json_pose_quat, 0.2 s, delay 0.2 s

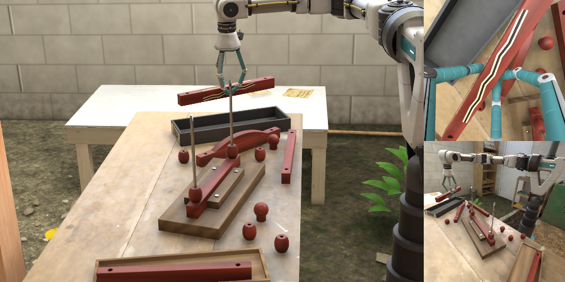R 470 -642 906, 0 1 -100, -46 89 1, 15, tips 0 -25 198, 4 8 196, -5 7 196. Base. Camera 494 1457 1612, 2 -92 -39, -100 0 -4
{"arm": {"position": [0.470, -0.642, 0.906], "rotation": [0.001, -0.239, 0.971, 0.003], "gripper": 0.015, "thumb": [0.000, -0.025, 0.198], "index": [0.004, 0.008, 0.196], "middle": [-0.005, 0.007, 0.196]}, "base": [0.000, 0.000, 0.000]}

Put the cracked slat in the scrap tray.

{"arm": {"position": [0.462, -0.722, 0.838], "rotation": [-0.001, -0.163, 0.987, -0.001], "gripper": 0.035, "thumb": [0.000, 0.021, 0.177], "index": [-0.007, -0.025, 0.184], "middle": [0.005, -0.024, 0.185]}}
